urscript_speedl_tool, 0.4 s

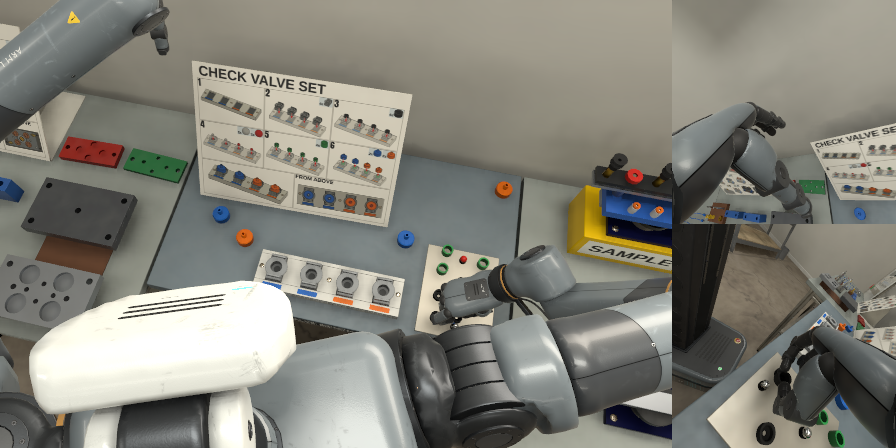R 228 982 259, 1 100 0, -100 1 -5, 5, tips 17 30 107, 25 60 109, 6 44 66, -13 41 59. L -243 526 562, 0 100 0, 21 0 -98, 96, tips 17 13 122, 29 -106 123, 6 -107 125, -18 -107 121. Camera 1032, 0 91 42, 100 0 0

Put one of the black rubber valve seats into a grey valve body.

speedl(in_tool([-0.099, 0.192, -0.032, 0.01, 0.01, 0.39]), a=5) # right
rq_move(255) # right
set_thumb([0.002, 0.004, 0.002]) # right
set_index([0.002, -0.001, -0.001]) # right
set_middle([0.000, 0.003, -0.001]) # right
set_ring([0.000, 0.002, -0.004]) # right
speedl(in_tool([0.000, 0.000, 0.000, 0.00, 0.00, 0.00]), a=5) # left
rq_move(0) # left
set_thumb([0.000, 0.000, 0.000]) # left
set_index([0.000, 0.000, 0.000]) # left
set_middle([0.000, 0.000, 0.000]) # left
set_ring([0.000, 0.000, 0.000]) # left
